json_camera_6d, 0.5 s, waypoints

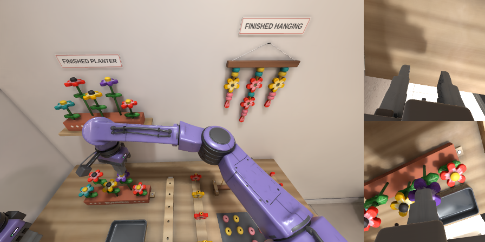R -237 194 477, 0 80 60, 97 14 -18, 0. L -488 378 382, 0 80 61, 100 -2 3, 40. Base. Camera 643, 0 -80 -60
{"right": {"position": [-0.237, 0.194, 0.477], "rotation": [0.223, -0.584, 0.780, 0.975, 0.136, -0.177], "gripper": 0.000}, "left": {"position": [-0.488, 0.378, 0.382], "rotation": [-0.034, -0.605, 0.795, 0.999, -0.018, 0.029], "gripper": 0.040}, "base": [0.000, 0.000, 0.000]}

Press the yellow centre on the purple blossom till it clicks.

{"right": {"position": [-0.234, 0.189, 0.477], "rotation": [0.223, -0.586, 0.779, 0.975, 0.132, -0.180], "gripper": 0.000}, "left": {"position": [-0.488, 0.378, 0.383], "rotation": [-0.035, -0.604, 0.796, 0.999, -0.019, 0.029], "gripper": 0.040}, "base": [0.000, 0.000, 0.000]}
